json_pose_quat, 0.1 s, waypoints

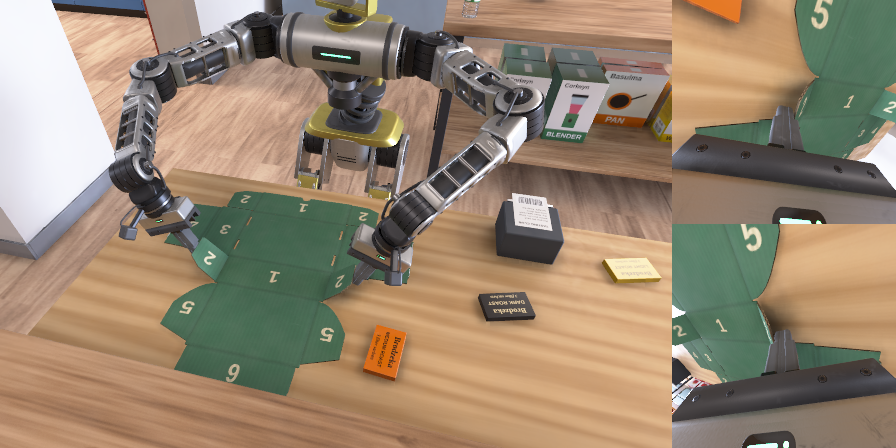R 557 -171 41, -4 41 -91, 8 -91 -42, 0. L 524 179 39, 4 -41 -91, 8 -91 42, 0. Base. Camera 1070 308 711, -69 -22 -68, -31 95 0
{"right": {"position": [0.557, -0.171, 0.041], "rotation": [0.212, -0.976, -0.045, 0.010], "gripper": 0.000}, "left": {"position": [0.524, 0.179, 0.039], "rotation": [0.213, 0.976, 0.044, 0.010], "gripper": 0.000}, "base": [0.000, 0.000, 0.000]}

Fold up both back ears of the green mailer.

{"right": {"position": [0.554, -0.143, 0.052], "rotation": [0.180, -0.983, -0.045, 0.008]}, "left": {"position": [0.527, 0.151, 0.050], "rotation": [0.183, 0.982, 0.045, 0.009]}}
